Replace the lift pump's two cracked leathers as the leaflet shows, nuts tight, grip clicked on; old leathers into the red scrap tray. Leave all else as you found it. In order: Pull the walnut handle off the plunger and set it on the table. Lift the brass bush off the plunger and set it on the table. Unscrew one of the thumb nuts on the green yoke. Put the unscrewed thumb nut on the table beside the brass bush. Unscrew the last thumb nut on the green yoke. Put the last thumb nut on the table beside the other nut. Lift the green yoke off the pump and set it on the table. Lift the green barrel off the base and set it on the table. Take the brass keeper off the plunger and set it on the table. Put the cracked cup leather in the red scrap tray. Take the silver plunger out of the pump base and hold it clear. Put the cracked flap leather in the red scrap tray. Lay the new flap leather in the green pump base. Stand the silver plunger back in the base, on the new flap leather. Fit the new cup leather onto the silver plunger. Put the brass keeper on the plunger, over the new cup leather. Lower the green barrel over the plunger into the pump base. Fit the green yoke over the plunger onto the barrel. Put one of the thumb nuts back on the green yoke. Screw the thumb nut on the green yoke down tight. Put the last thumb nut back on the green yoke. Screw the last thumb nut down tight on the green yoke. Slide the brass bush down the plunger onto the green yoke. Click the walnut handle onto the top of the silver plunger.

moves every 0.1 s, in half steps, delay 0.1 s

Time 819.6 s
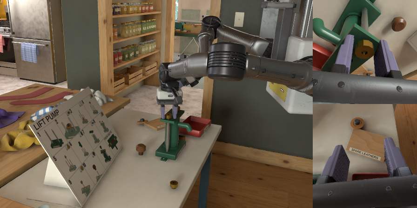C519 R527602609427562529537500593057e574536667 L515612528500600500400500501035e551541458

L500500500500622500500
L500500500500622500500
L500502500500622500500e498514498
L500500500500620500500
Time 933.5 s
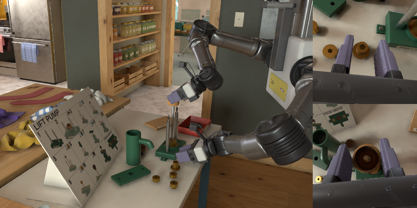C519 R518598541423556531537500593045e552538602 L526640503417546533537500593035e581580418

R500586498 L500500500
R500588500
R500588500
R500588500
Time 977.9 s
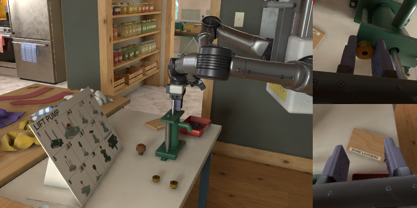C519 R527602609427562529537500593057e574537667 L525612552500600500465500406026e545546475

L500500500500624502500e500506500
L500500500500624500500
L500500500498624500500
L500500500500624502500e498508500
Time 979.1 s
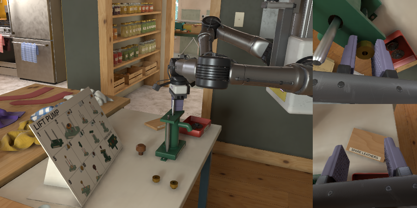C519 R527602609427562529537500593057e574537667 L525612552500600500491500600026e545552474

L500500500498624500500e500502500
L500500500500616500510
L500500500500576500509
hold
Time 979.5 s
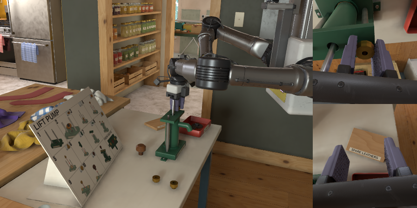C519 R527602609427562529537500593057e575537667 L525612552500600500571500571026e545553474

hold
L500500500500492500500
L500500500500452500500
L500500500500406500500e500492502
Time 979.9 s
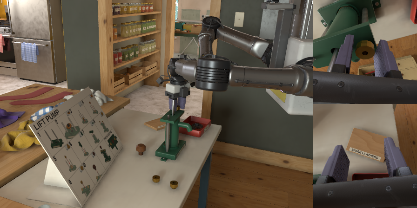C519 R527602609427562529537500593057e575537667 L525612552500600500578500562035e545554474

L500500500500382500500
L500500500500378500500
L500502500500378500500e500496502
L500500500500378500500
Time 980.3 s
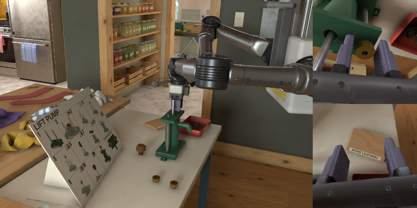C519 R527602609427562529537500593057e574537667 L525612552500600500514500599035e545553474

L500500500500378500500e502486500
L500500500500378500500
L500498500500378500500
L500498500500378500500e499492504
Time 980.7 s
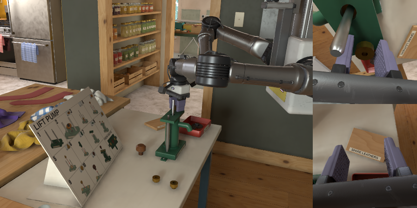C519 R527602609427562529537500593057e574537667 L525612552500600500432500574035e545551474

L500500500500378500500
L500500500500378500500e502484500
L500502500500378500500
L500500500500378500500
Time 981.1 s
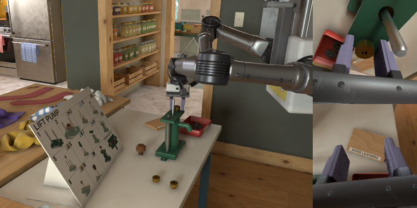C519 R527602609427562529537500593057e574537667 L525612552500600500400500494035e545549475

L500500500500378500500e502488502
L500500500502378500500
L500498500502380500500
L500500500500378500500e502486502
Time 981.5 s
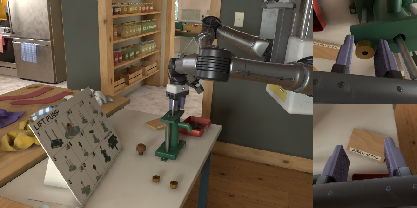C519 R527602609427562529537500593057e574537667 L525612553500600500441500419035e545547475

L500500500500378500500
L500498500500378500500
L500500500500378500500e501486504
L500500500500378500500
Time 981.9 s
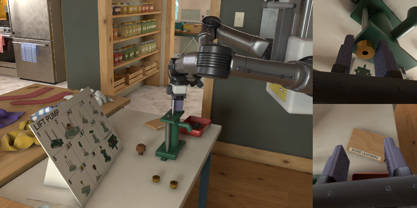C519 R527602609427562529537500593057e574537667 L525612552500600500524500403035e545545476

L500500500502378500500e503480507
L500500500502384500465
L500500500500418500500
L500500500500456500500
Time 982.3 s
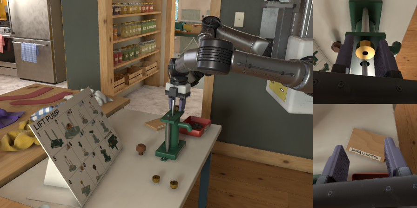C519 R527602609427562529537500593057e574537667 L525612552500600500590500456035e546541477

L500500500500482500500
hold
hold
hold
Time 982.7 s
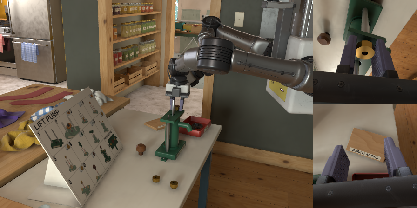C519 R527602609427562529537500593057e574537667 L525612552500600500597500475027e546541477

hold
L500500500500550500500
L500500500500600500500e499510496
L500500500500622500500
L500500500500624500500
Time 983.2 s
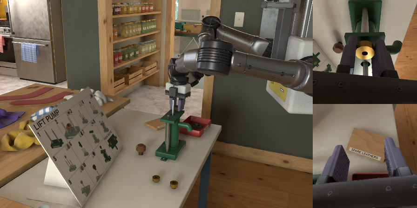C519 R527602609427562529537500593057e574537667 L525612552500600500576500435027e546542477

L500500500500624500500e499512496
L500500500500624500500
L500500500500624500500
L500500500500624500500e498510498
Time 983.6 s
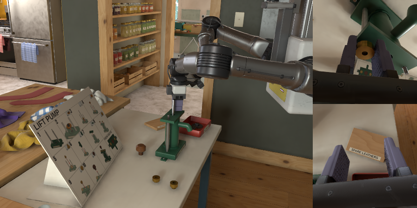C519 R527602609427562529537500593057e574537667 L525612552500600500497500400027e545545476

L500500500500624502500
L500500500500624502500
L500500500498624500500
L500500500498624500500e498510502
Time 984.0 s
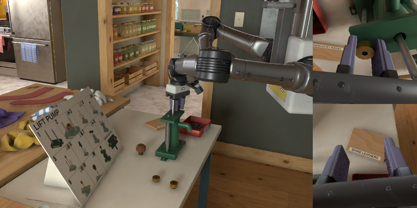C519 R527602609427562529537500593057e574537667 L525612552500600500420500440027e545548475

L500500500500624502500
L500500500500624502500e500502498
L500500500500624502500
L500500500500624502500
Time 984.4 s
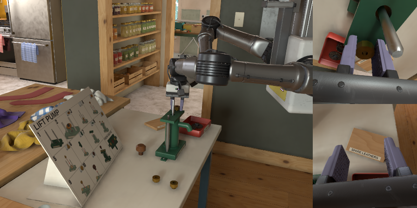C519 R527602609427562529537500593057e574537667 L525612552500600500403500525027e545550475

L500500500500624502500e500506498
L500500500500624500500
R500500500 L500500500500624502500
L500500500500624502500e500502498
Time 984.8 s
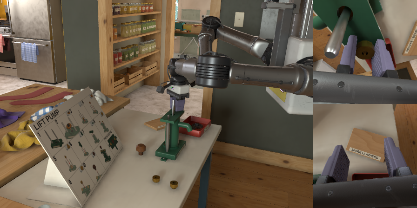C519 R527602609427562529537500593057e574537667 L525612552500600500459500591027e545552474

L500500500500624500500
L500500500500624500500
L500500500500624500500e498508502
L500500500500616500510
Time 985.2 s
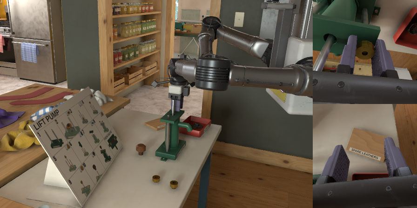C519 R527602609427562529537500593057e575537667 L525612552500600500545500589027e545553474

L500500500500576500508
hold
hold
hold
